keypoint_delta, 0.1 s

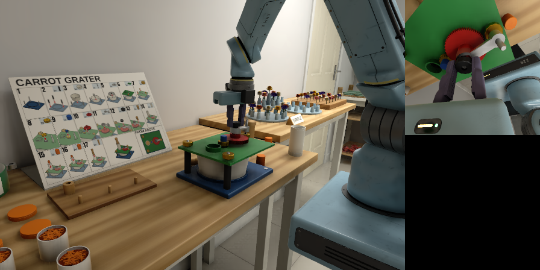R 107 177 756, 0 100 0, 89 0 45, 25. Camera 328, 0 28 96, 100 -2 0

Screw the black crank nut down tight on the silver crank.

R502499496505500512496500487
